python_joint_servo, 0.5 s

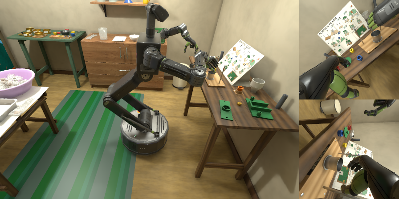R joints 81 31 -82 112 34 -57 -1, 557 -5 916, 75 -15 -65, 22 97 3, 57, tips 15 11 124, 21 83 125, 4 83 125, -12 82 122, -28 83 109. L joints 69 72 -44 136 73 -91 52, 397 263 958, 0 1 -100, -100 8 0, 79, tips 15 1 124, 24 -94 125, 7 -94 125, -10 -40 66, -22 -39 59. Torso joints 310. Base. Camera 74 -1219 1476, -2 80 -60, 100 5 3
right.servo_j([1.415, 0.540, -1.438, 1.950, 0.600, -1.002, -0.019])
right.gripper.move(0.057)
right.move_thumb(0.015, 0.011, 0.124)
right.move_index(0.021, 0.083, 0.125)
right.move_middle(0.004, 0.083, 0.125)
right.move_ring(-0.012, 0.082, 0.122)
right.move_little(-0.028, 0.083, 0.109)
left.servo_j([1.199, 1.261, -0.774, 2.370, 1.265, -1.585, 0.914])
left.gripper.move(0.079)
left.move_thumb(0.015, 0.001, 0.124)
left.move_index(0.024, -0.094, 0.125)
left.move_middle(0.007, -0.094, 0.125)
left.move_ring(-0.010, -0.040, 0.066)
left.move_little(-0.022, -0.039, 0.059)
torso.move(0.310)
base.move(0.000, 0.000, 0.000)

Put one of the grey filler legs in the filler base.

right.servo_j([1.443, 0.636, -1.300, 2.042, 0.948, -1.342, 0.375])
right.gripper.move(0.042)
right.move_thumb(0.015, 0.019, 0.124)
right.move_index(0.021, 0.074, 0.125)
right.move_middle(0.004, 0.074, 0.125)
right.move_ring(-0.012, 0.076, 0.122)
right.move_little(-0.028, 0.077, 0.109)
left.servo_j([1.206, 1.257, -0.772, 2.366, 1.271, -1.593, 0.913])
left.move_thumb(0.015, 0.000, 0.124)
left.move_index(0.024, -0.093, 0.125)
left.move_middle(0.006, -0.094, 0.125)
left.move_ring(-0.010, -0.040, 0.065)
left.move_little(-0.021, -0.040, 0.060)
torso.move(0.308)
